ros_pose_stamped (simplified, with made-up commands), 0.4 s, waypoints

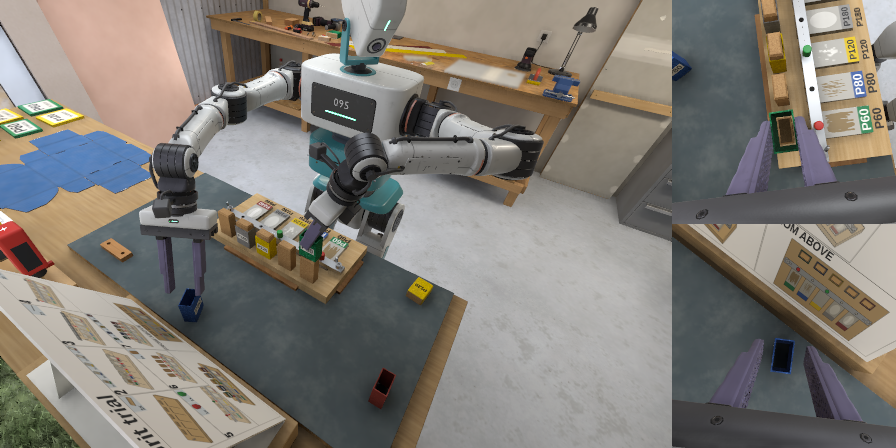R 709 -19 955, 33 19 -93, 50 -87 0, 50. L 492 146 1020, -1 -38 -92, -100 1 0, 27. Base. Camera 923 427 1512, -67 -35 -65, -52 85 8
right_pose: {position: {x: 0.7093, y: -0.0189, z: 0.9549}, orientation: {x: -0.948, y: -0.251, z: -0.186, w: 0.051}}
right_gripper: {position: 0.0497}
left_pose: {position: {x: 0.4924, y: 0.1461, z: 1.0200}, orientation: {x: 0.692, y: -0.695, z: 0.136, w: 0.140}}
left_gripper: {position: 0.0266}
base: {forward: 0.0000, left: 0.0000, turn_left: 0.000}

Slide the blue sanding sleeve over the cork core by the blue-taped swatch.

right_pose: {position: {x: 0.7085, y: -0.0195, z: 0.9302}, orientation: {x: -0.948, y: -0.256, z: -0.182, w: 0.050}}
left_pose: {position: {x: 0.4938, y: 0.1455, z: 1.0146}, orientation: {x: 0.689, y: -0.698, z: 0.136, w: 0.140}}
left_gripper: {position: 0.0228}
base: {forward: -0.0001, left: 0.0000, turn_left: 0.000}
